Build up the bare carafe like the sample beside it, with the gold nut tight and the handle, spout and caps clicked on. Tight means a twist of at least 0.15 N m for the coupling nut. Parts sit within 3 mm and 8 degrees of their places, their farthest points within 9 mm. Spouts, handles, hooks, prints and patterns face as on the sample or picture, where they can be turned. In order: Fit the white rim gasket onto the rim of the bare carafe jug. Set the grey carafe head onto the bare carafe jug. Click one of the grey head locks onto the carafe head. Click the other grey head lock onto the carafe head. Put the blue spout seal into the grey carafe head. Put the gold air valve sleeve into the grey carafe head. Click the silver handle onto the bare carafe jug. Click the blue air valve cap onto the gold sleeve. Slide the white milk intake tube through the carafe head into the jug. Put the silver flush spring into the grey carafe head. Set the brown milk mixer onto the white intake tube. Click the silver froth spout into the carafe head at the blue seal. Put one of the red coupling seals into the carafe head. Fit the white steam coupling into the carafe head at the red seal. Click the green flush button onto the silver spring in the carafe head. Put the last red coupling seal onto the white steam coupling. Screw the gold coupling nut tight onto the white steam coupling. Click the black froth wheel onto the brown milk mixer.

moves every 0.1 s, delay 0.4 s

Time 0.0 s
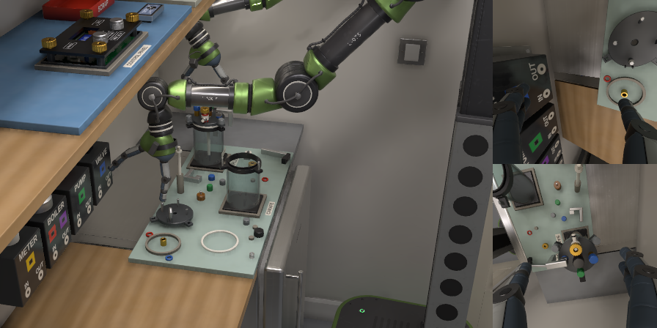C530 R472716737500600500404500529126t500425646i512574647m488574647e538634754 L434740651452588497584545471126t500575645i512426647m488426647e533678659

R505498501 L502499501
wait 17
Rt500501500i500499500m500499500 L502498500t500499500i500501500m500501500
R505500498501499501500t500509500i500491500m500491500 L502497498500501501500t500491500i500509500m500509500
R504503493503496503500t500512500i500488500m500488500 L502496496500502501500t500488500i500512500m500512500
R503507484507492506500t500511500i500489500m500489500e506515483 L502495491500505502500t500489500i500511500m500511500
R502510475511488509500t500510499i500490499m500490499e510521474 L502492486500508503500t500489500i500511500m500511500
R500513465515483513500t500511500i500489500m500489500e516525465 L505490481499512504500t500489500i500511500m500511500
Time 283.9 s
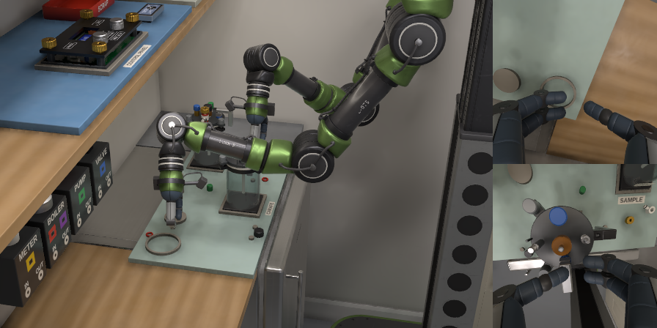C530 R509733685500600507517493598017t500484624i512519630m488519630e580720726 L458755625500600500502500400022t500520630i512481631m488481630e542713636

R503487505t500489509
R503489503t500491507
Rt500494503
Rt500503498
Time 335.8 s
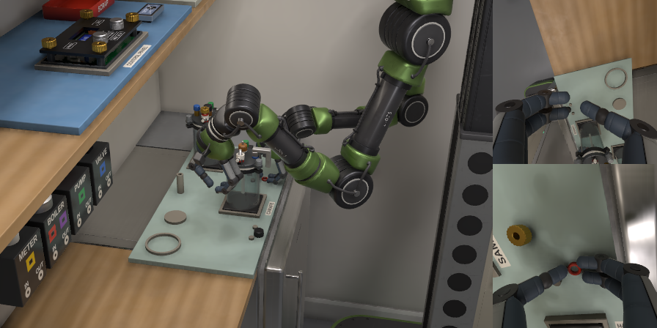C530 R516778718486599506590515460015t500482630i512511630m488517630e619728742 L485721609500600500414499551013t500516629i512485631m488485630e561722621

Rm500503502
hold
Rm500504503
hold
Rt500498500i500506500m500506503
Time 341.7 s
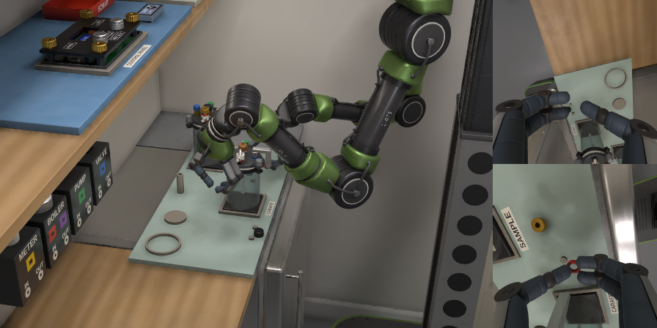C530 R516763715486599506591515461006t500487629i512510630m488510631e617729741 L485721609500600500414499551013t500516629i512485631m488485630e561722621

R481447452500497500500
R475455448500496500500
R472463446500496499500
R471474448499496499500
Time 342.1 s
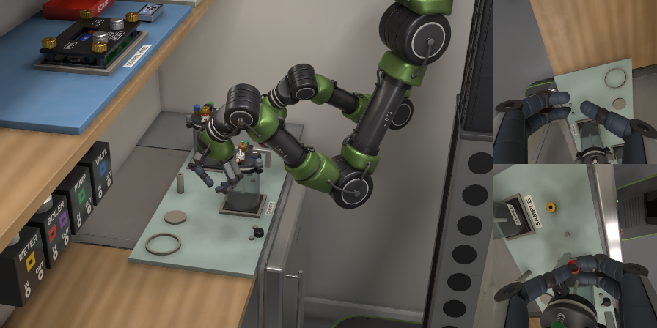C530 R514741705485599506592516464006t500487629i512510630m488510630e607728736 L485721609500600500414499551013t500516629i512485631m488485630e561722621

R473483453499497499500
R479491463
R485498473499498500500
R492504485
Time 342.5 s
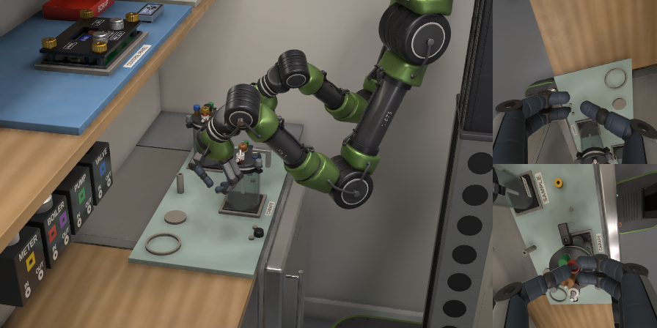C530 R506727688486599506593515467006t500487629i512510630m488510630e591723723 L485721609500600500414499551013t500516629i512485631m488485630e561722621

R497509493500499501500
R500508498
R501506500
R501503501
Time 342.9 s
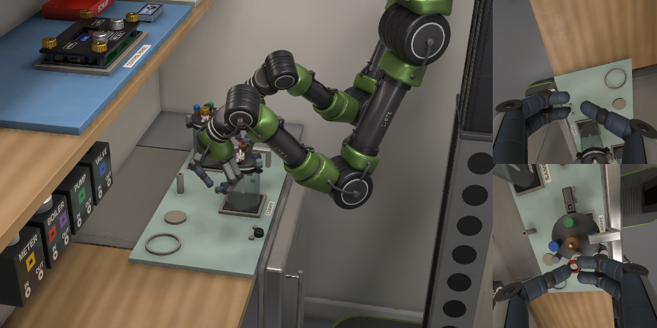C530 R499724676487599505594514469006t500487629i512510630m488510630e581718713 L485721609500600500414499551013t500516629i512485631m488485630e561722621

hold
hold
R501500501
hold
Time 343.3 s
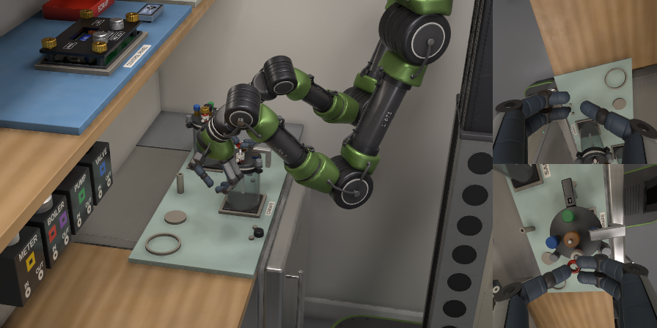C530 R498727674486599505594515470006t500487629i512510630m488510630e581718713 L485721609500600500414499551013t500516629i512485631m488485630e561722621

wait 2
R502500501t500504497m500497498
R502503500i500497499
R502505500t500505497
R502506500
R502507500
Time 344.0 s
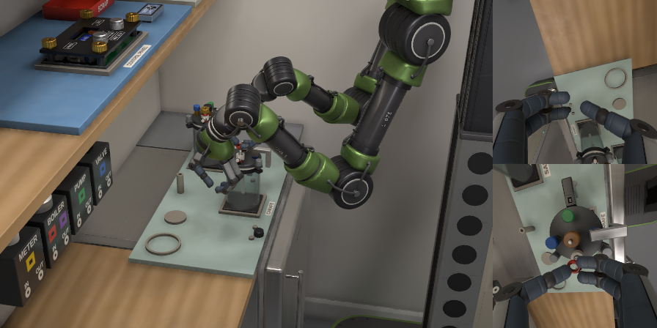C530 R498727674486599505594515470006t500487629i512510630m488510630e581718713 L485721609500600500414499551013t500516629i512485631m488485630e561722621

R501507500i500496498
R501507500
R501508501
R501508501
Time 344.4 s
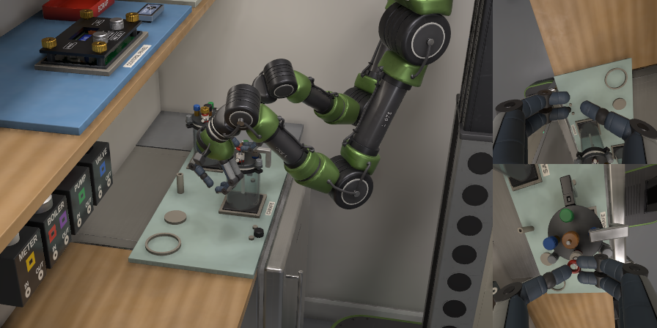C530 R498729674486599505594515470006t500487628i512511631m488510630e582718714 L485721609500600500414499551013t500516629i512485631m488485630e561722621

hold
R501504500
hold
hold
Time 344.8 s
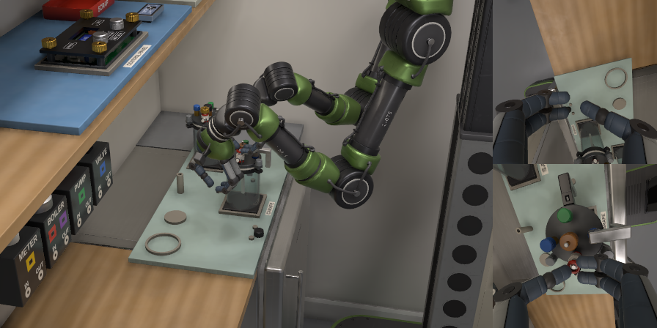C530 R498731674486599505594515470006t500487628i512511630m488510630e582718714 L485721609500600500414499551013t500516629i512485631m488485630e561722621

hold
R501500501t500503499i500498500m500498500
R501499501t500501500i500499500m500499500
R501498501t500499500i500501500m500501500
Rt500497500i500503500m500503500
R501493500t500495500i500505500m500505500
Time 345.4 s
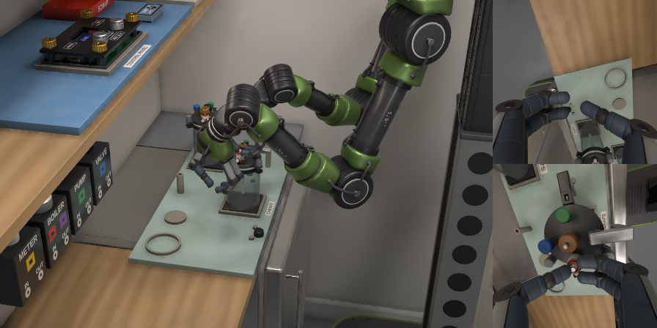C530 R498732674486599505594515470006t500487629i512511630m488510630e583719714 L485721609500600500414499551013t500516629i512485631m488485630e561722621

R501488502500501500500t500492500i500509500m500509500
R503485510498503498500t500493500i500509500m500510500
R505486520497506497500t500494501i500507500
R510492536495511495500i500504500
R514499548494516493500
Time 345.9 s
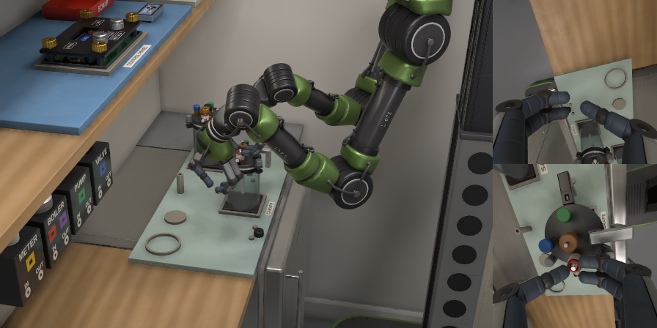C530 R498731674486599505594515470013t500484629i512514631m488513630e583719714 L485721609500600500414499551013t500516629i512485631m488485630e561722621

R519509556494519493500
R522518559494521493500
R524528558495520494500
R523535556495519495500
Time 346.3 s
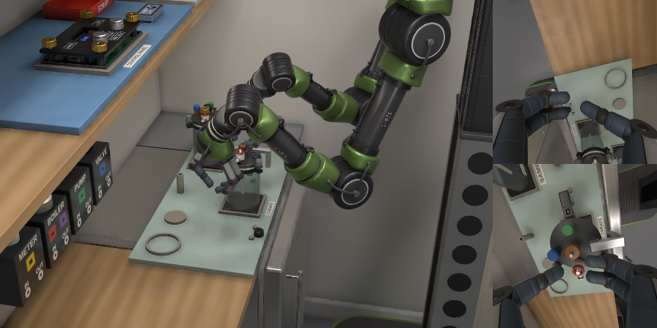C530 R500727681490599502592510463028t500477629i512522631m488522630e582718715 L485721609500600500414499551013t500516629i512485631m488485630e561722621

R520541554496518495500
R515545553496518496500
R508547553497518496500
R503547553497517496500
